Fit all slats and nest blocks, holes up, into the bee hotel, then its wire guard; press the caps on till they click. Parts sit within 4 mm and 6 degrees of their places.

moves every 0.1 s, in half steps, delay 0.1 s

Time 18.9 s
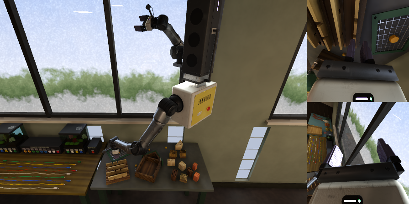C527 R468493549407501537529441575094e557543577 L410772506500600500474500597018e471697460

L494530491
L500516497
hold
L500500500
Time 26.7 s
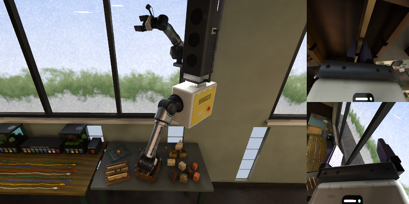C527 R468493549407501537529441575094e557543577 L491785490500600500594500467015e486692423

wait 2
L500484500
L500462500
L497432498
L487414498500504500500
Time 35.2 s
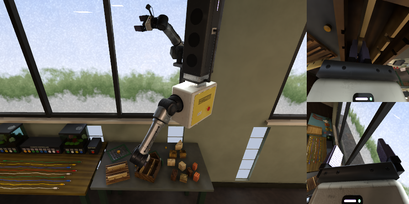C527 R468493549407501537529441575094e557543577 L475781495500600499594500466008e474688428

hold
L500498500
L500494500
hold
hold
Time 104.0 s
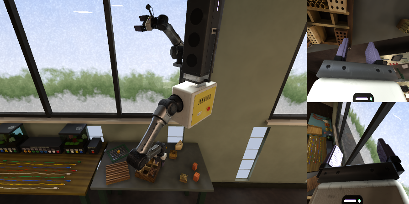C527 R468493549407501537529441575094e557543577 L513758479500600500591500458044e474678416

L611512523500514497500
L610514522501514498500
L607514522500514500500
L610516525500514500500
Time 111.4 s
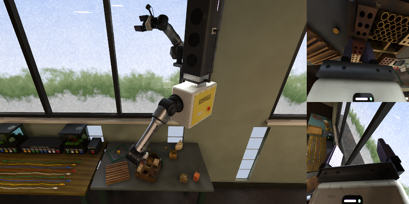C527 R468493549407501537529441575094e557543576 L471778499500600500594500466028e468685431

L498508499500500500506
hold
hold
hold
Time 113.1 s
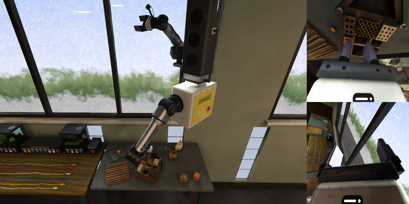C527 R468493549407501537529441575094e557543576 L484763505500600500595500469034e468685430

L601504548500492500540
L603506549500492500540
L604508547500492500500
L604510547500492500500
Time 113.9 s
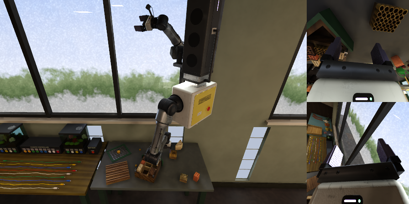C527 R468493549407502537529441575094e557543576 L527767526500600500598500480081e496706449

L588528538501494498500
L570534533501496498500
L540534519
L515526506500498500500
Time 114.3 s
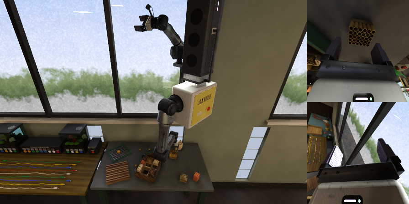C527 R468493549407502537529441575094e557543576 L544773534500600500599500484081e511711459

L498516499
hold
hold
hold
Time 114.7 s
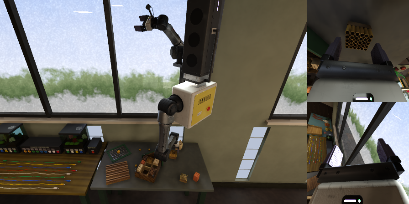C527 R468493549407501537529441575094e557543576 L545776534500600500599500484081e513711461

L500510500
L500520500e495500507
L501528498
L500530500
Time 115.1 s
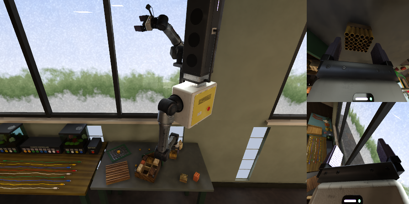C527 R468493549407501537529441575094e557543576 L545779534500600500599500484081e512711462

L503526500
L502518501
hold
L500502500
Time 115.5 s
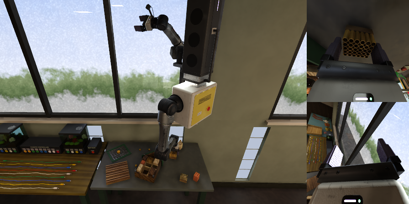C527 R468493549407501537529441575094e557543576 L545784534500600500599500484081e513712463

hold
L500500500500500500460
L500500500500500500460
L500500500500500500460
L500500500500500500460
L500500500500500500460
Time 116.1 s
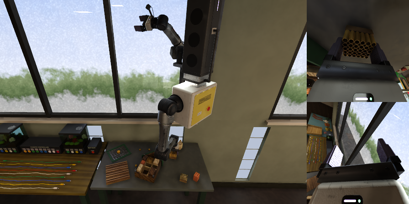C527 R468493549407501537529441575094e557543576 L545784534500600500599500484070e513712463

L500500500500500500490
L500490500500500500490
L500474500500500500490
L498448499
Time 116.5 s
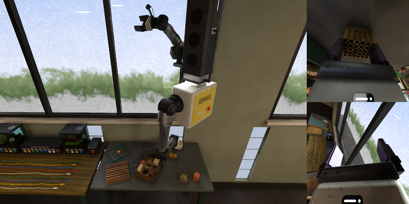C527 R468493549407501537529441575094e557543576 L545782534500600500599500484070e513712463

L495418497500498500500
L485400487500492500500
L470400476500482500500
L452418463499472502500
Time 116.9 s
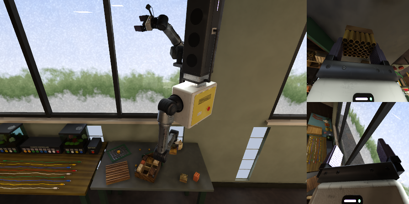C527 R468493549407501537529441575094e557543577 L542762531500600501600500490070e510710456

L442438454500464500500
L434460448500462500500
L434476445500460500500e473476434
L432488447499460502500
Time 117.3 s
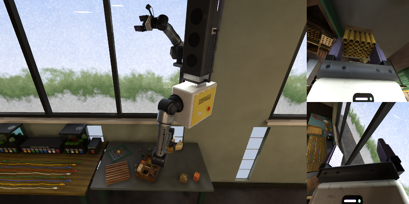C527 R468493549407501536529441575094e557543577 L531753522500600500599500513070e507708446

L432496447499460502500
L434500448500460500500
L434500448500460500500
L432502447500460500500
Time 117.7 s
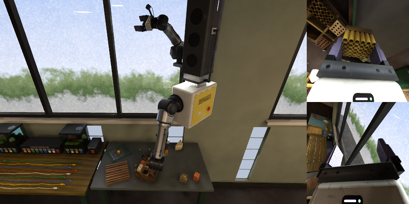C527 R468493549407501536529441575094e557543577 L517752511500600500591500542070e503702432

L432502447500460500500
L434502448500460500500
L434502448500460500500
L434504448499460502500
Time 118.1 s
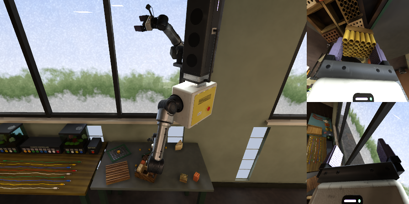C527 R468493549407501536529441575094e557543577 L503753500500600500575499566070e500695420

L432506447499462502500
L434508448500462500500
L435510446500460500500
L440516450500462500500
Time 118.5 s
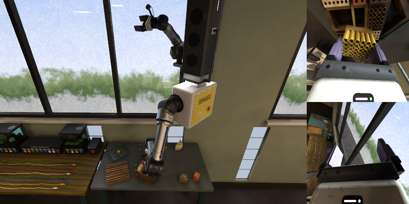C527 R468493549407501536529441575094e557543577 L489754489500600500553500585070e499687411

L445526456500468500500
L461530469500476500500
L479530485
L495522497
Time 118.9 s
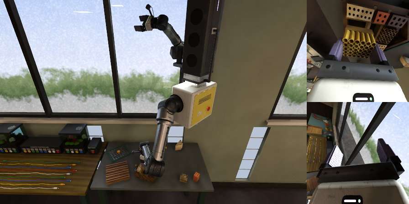C527 R468493549407501536529441575094e557543577 L479759480501600500534500594070e499683407

L500510500
L500502500
hold
hold
L500514500
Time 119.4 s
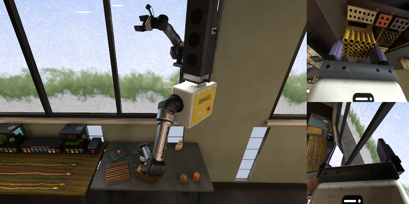C527 R468493549407501537529441575094e557543577 L479762480500600500534500594070e500684408

L500528500
L502534501
L500534500
L500536500
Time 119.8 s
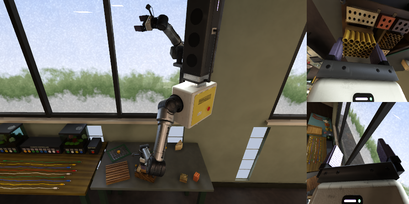C527 R468493549407501537529441575094e557543577 L479766480500600500534500594070e501686409

L500538500
L500542500
L500542500
L500532500
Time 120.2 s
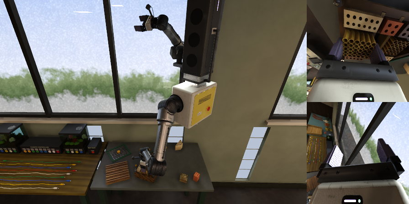C527 R468493549407501537529441575094e557543576 L479775480500600500534500594070e502689412

L500520500500500500510
L500508500500500500506
hold
hold
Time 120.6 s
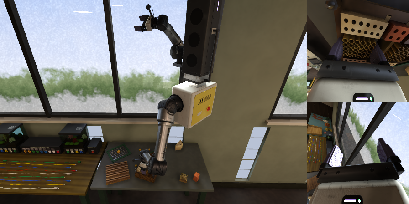C527 R468493549407501537529441575094e557543577 L479780480500600500534500594072e503691415

hold
hold
hold
hold
L500486500e493492493
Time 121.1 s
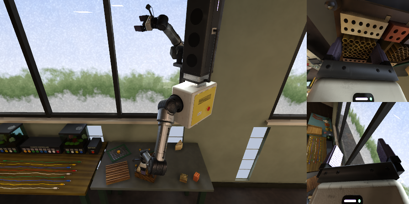C527 R468493549407501537529441575094e557543577 L479780480500600500534500594076e503691415

L500466500e489484485
L504438498e490474473
L514420498e493470465
L548434495500504500500e513474465
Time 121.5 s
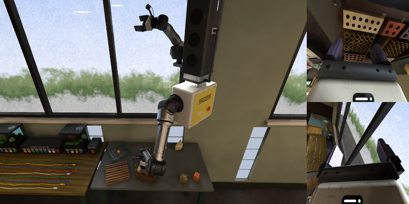C527 R468493549407501537529441575094e557543577 L479773480500600500534500594076e501688412

L582462492500508500477e535482471
L607484491500510500500
L609494489500510500500
L609500489500510500500
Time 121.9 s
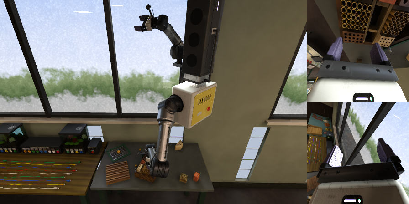C527 R468493549407501536529441575094e557543576 L494763479500600500538500592072e508684405

L609504489500510500500
L609504489500510500500
L609506489500510500500
L609506489500510500500
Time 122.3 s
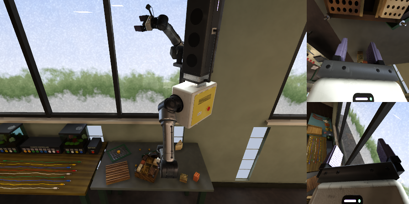C527 R468493549407501536529441575094e557543577 L516763477500600500545500589053e521682403

L607506491500510500500e560490499
L607506488500510500500e559490500
L606508490500510500500e559488503
L609508489500510500500e563488505
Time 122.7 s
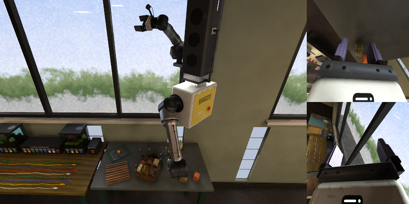C527 R468493549407501537529441575094e557543577 L539765475499600500551500586053e535680402

L607508491500510500500
L607508488500508500500
L609510489501510498500
L606514490500510497500
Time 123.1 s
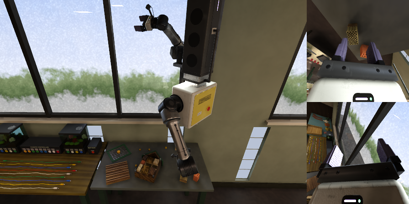C527 R468493549407501537529441575094e557543576 L562766473499600500557500582053e548678404

L601520489498510499500
L587526491500508500500
L569532493500506500500e529508525
L538530495e512514521
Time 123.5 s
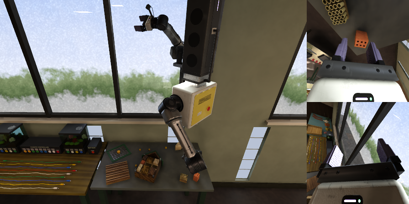C527 R468493549407502536529441575094e557543576 L583771471500600500563500578053e560676409

L513526499
L501516498
hold
hold
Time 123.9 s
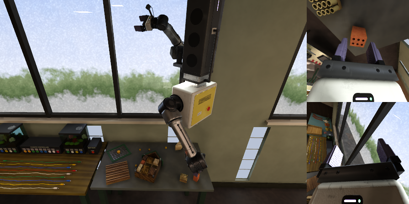C527 R468493549407501537529441575094e557543576 L588776470500600500564500577053e561679412

hold
L500508500
L502518501
L500528503
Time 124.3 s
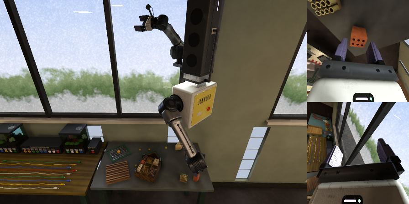C527 R468493549407501537529441575094e557543576 L588777470500600500564500577053e561679413

L500532500
L498528499
L500518500
L500508500
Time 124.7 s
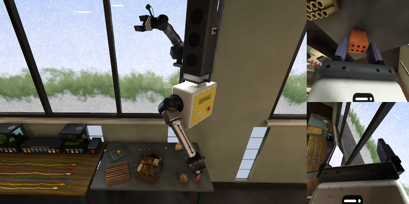C527 R468493549407501537529441575094e557543576 L588783470500600500564500577053e561682416

L500502500
hold
L500500500500500500460
L500500500500500500460
L500500500500500500460
hold
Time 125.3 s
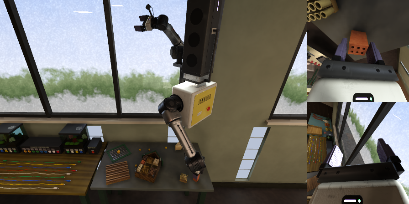C527 R468493549407501537529441575094e557543576 L588784470500600500564500577053e561682416

hold
L500500500500500500460
L500500500500500500490
L500500500500500500490
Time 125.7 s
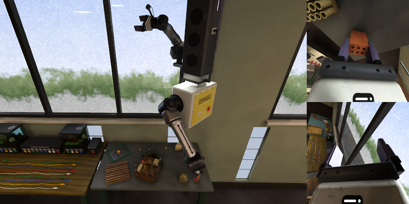C527 R468493549407501537529441575094e557543576 L588784470500600500564500577042e561682416

L500498500500500500490
L500484500
L500464500
L498432499500502500500
L492410501500504500500e494460457
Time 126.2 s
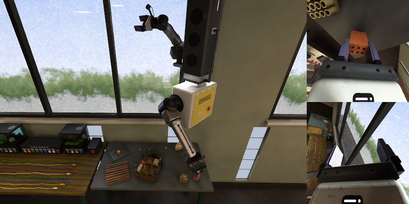C527 R468493549407501537529441575094e557543576 L588778470500600500564500577042e561681414

L463412508500514500500e471474457
L431430517502526501500e447494464
L409452521502534501500
L403468522500538500500
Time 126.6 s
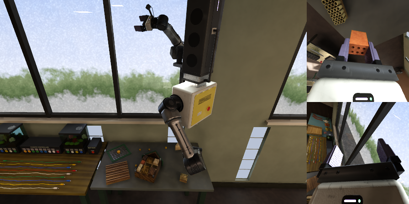C527 R468493549407501537529441575094e557543577 L578762472500600500573500568042e556675406

L399480524500540500500
L399486524500540500500
L400490522499538502500
L399492524499538502500
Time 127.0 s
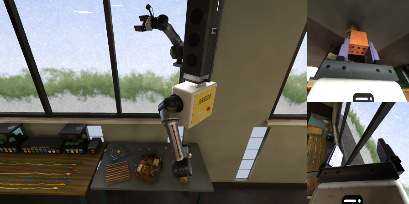C527 R468493549407501537529441575094e557543577 L555757477500600500591500541042e534682404

L399492524500538500500e395524513
L398492523500538500500
L398494523500538500500
L400494522500540500500
